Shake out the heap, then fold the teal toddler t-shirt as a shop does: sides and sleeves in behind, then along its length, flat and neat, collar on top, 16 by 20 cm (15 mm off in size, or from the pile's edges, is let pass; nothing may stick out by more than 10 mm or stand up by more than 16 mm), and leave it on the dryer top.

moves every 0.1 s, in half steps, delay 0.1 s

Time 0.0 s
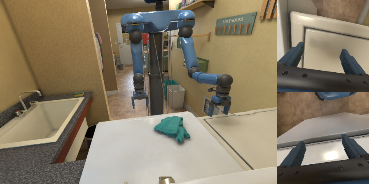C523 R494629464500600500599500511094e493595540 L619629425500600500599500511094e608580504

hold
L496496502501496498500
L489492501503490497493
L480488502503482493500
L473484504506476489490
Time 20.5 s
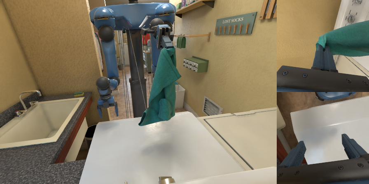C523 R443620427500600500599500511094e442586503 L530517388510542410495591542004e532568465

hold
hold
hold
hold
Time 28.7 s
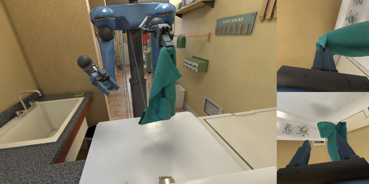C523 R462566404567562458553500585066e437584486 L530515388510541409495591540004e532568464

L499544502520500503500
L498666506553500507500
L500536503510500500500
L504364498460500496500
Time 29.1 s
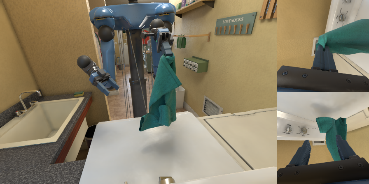C523 R462566404567562458553500585066e437584486 L529526388509554416494584554004e533568465

L500468503493500499500
L495634506540500504500
L499530502507500501500
L504362495458500495500
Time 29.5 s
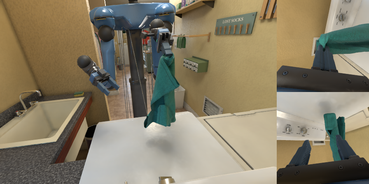C523 R462566404567562458553500585066e437584486 L529526388510554416494584553004e533568465

L502466501487500500500
L498652506537500504500
L501654506537500504500
L503558505516500503500
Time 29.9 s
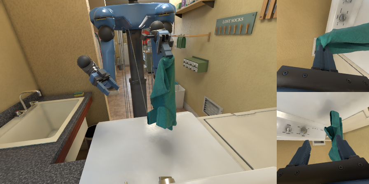C523 R462566404567562458553500585066e437584486 L529531388509555417494584554004e533570467

hold
hold
L497500500
hold
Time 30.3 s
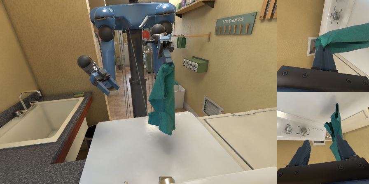C523 R462566404567562458553500585066e437584486 L530533388509557418494582557004e535572470

hold
hold
L502498501
hold
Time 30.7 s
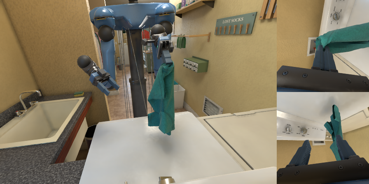C523 R462566404567562458553500585066e437584486 L529533388509557418494582557004e535572470

hold
L500498500
hold
hold
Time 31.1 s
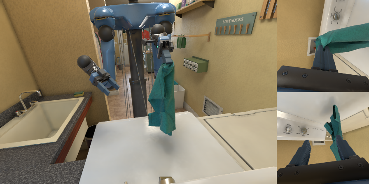C523 R462566404567562458553500585066e437584486 L529533388509557418494582557004e535572469

hold
hold
hold
hold
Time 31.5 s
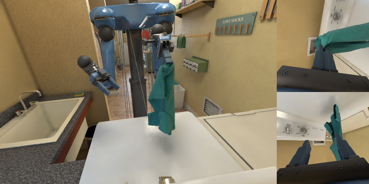C523 R462566404567562458553500585066e437584486 L530533388509557418494582557004e535572469

hold
hold
hold
hold
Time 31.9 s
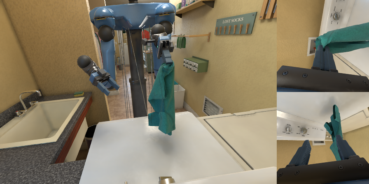C523 R462566404567562458553500585066e437584486 L529533388509557418494582557004e535572469

hold
hold
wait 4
R503496500500496500500 L502500501499506502500
R504494498498494499497 L502498501497514500500
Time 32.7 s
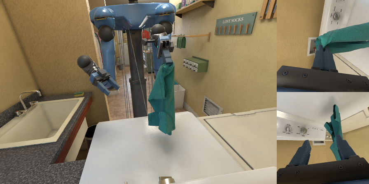C523 R462566404567562459553500585066e437584486 L529533388508557418494582557004e535572469

R508492496498492496500 L503498500496522502500
R511490496498490496500 L506498499496526502500
R512490494500490497500 L506498499493528502500
R512490494500490497500 L504498501493528502500
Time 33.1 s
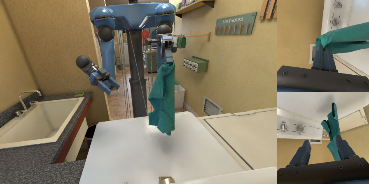C523 R464564403571560462547500588063e437583483 L530533388494555416503584554004e540573470

R514490496498488496500 L504498501494528501500
R514490496498488496500 L504498501494528501500
R514490496498490496500 L503498500495528503500
R515490494500490497500 L503498500495528503500
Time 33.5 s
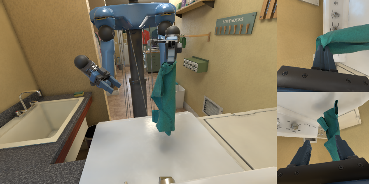C523 R467562401576557468539499592063e436582479 L531533388475550417513586549004e547574472

R517488495500488497500 L503498500494528501500
R517488495497488497497 L503498500494528501500
R517490495498490496500 L503498500493528502500
R517490495498490496500 L503498500493530502500
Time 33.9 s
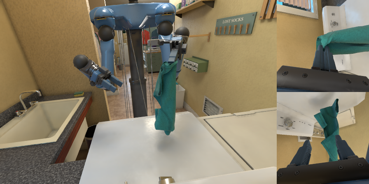C523 R470560400579555474531500595063e436581475 L532532388457547423521588542004e553575473

R517490495498490496500 L503498503494530501500
R518490494500490497496 L503498503494528501500
R518490494498490499500 L502500501495528503500
R518490494498488499500 L501498498496528505500
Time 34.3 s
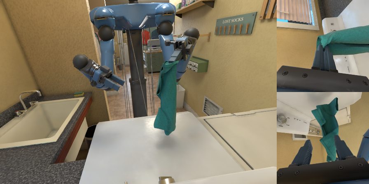C523 R475558399583553481523500597058e436579470 L532532388438542434528591531004e559574472

R519490495501488498500 L503498500496528505500
R519490495501490498500 L502498501496528505500
R521490493498490499500 L502498501498528506500
R522490495498488499496 L504496501498528506500
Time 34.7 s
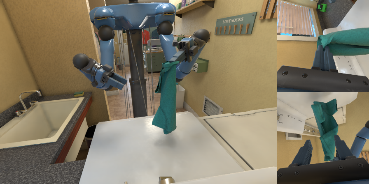C523 R479556397584552488514500599058e437577465 L533532388424538448530593523004e563571468

R522490495501488498500 L504498501496528505500
R523490493501490498495 L503498500496528505500
R523490493498490499500 L501498498496528505500
R525490494498490499496 L503498500497528503500
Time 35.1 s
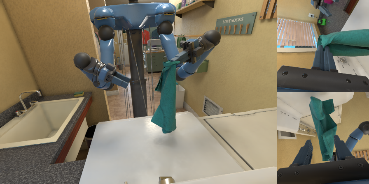C523 R484554396586551494507500600053e438575461 L533532388414534462530594515004e566568465

R527490496500490500500 L504498501499528504500
R526488493501490498500 L504498501498528506500
R526490493500488497500 L503498500496528505500
R525490494498490499500 L503498500496526505500
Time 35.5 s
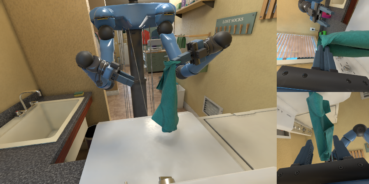C523 R489552394586550502498500600052e440572456 L534531388406530481529595507004e569563460

R521492496500492500500 L501498498497520503500
R515496497500494500497 L500500500497514503500
L500500503499508502500
R502498501500500500497 L500498503
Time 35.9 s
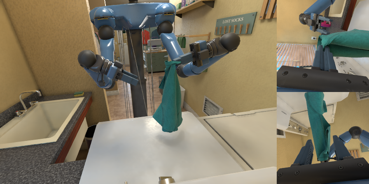C523 R494551393586550506493500600052e442570453 L535532388404527494527596502004e570559455

R500498503500500500497
hold
hold
hold
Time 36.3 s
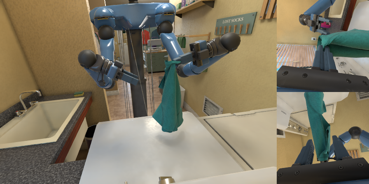C523 R494550393586550506493500600049e442570453 L535531388404527494527596501004e570559455

hold
hold
hold
L497500500
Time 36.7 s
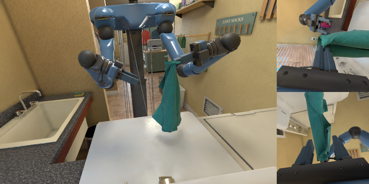C523 R494550393586550506493500600049e442570453 L535531388404527494527596502004e570559455

hold
hold
hold
hold
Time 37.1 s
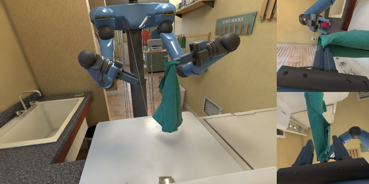C523 R494550393586550506493500600049e442570453 L534532388404527494527596502004e570559455

hold
hold
hold
hold
hold
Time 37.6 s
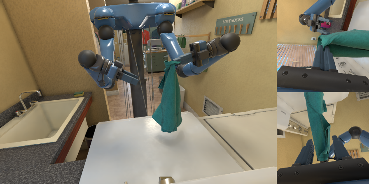C523 R494550393586550506493500600049e442570453 L534532388404527494527596502004e570559455

hold
hold
R509502505501500496500
R519506508501498493495
R530510514500496490500
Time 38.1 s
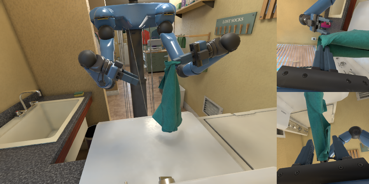C523 R494551393587549506493500600049e443570453 L534532388404527494527596502004e570559455

R537512514501496486491
R540512514501496486500
R542512515501496486496
R540512514501496486500
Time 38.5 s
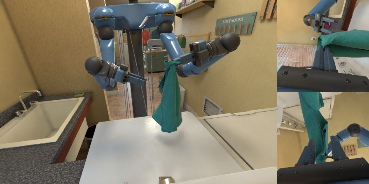C523 R502553396591541510490500599040e445573457 L534532388404527494527596502004e570559455

R541512513503496487496
R540510511503496487500
R541512510503498487500
R541512510501498493500
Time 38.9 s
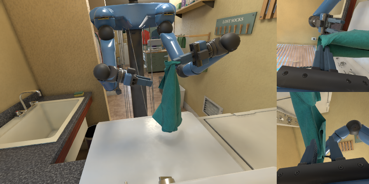C523 R511556399594531513486500599032e447575461 L534532388404527494527596502004e570559455

R541512510
R541514507
R541514507
R532510505
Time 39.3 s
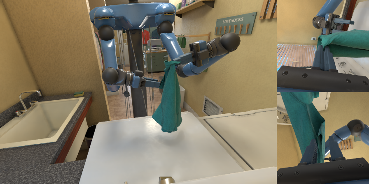C523 R521559400595528514485500599032e450576463 L534532388404527494527596502004e570559455

R520506503
R509502502
R502500501
hold
